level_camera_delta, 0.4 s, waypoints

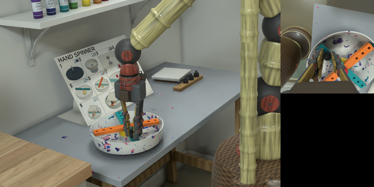R -71 616 1282, -3 100 5, -89 -5 45, 24. Base. Camera 703, -3 35 93, 100 8 0

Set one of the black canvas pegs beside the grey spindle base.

R500497501496501499512 B500500500
